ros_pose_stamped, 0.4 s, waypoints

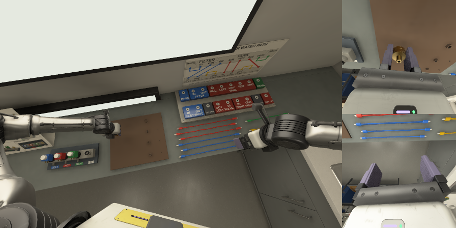R 370 -269 331, 7 6 -100, 52 -85 -1, 94. L 317 365 87, 0 0 -100, 34 -94 0, 29. Base. Head 12 69. Camera 215 12 836, 36 8 -93, 21 -98 0
right_pose: {position: {x: 0.3700, y: -0.2686, z: 0.3315}, orientation: {x: -0.962, y: -0.271, z: -0.039, w: 0.018}}
right_gripper: {position: 0.0940}
left_pose: {position: {x: 0.3165, y: 0.3647, z: 0.0870}, orientation: {x: 0.985, y: 0.173, z: 0.002, w: 0.001}}
left_gripper: {position: 0.0287}
base: {forward: 0.0000, left: 0.0000, turn_left: 0.000}
head: {pan: 0.211, tilt: 1.199}

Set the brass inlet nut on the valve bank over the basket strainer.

right_pose: {position: {x: 0.3699, y: -0.2687, z: 0.3314}, orientation: {x: -0.962, y: -0.271, z: -0.039, w: 0.017}}
left_pose: {position: {x: 0.2104, y: 0.4637, z: 0.0973}, orientation: {x: 0.985, y: 0.172, z: 0.001, w: 0.000}}
left_gripper: {position: 0.0000}
